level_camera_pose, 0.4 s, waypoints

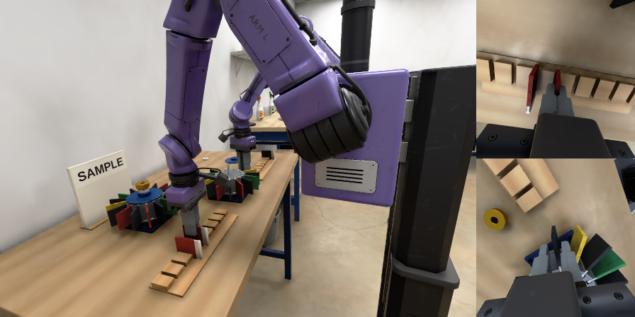R 3 297 872, 0 100 0, 73 0 -68, 19. L -137 322 502, 0 100 0, 36 0 93, 5. Base. Camera 1231, -2 29 96, 100 7 0
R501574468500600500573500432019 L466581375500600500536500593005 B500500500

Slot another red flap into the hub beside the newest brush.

R506567482499600500592500461019 L478568391500600500560500580000
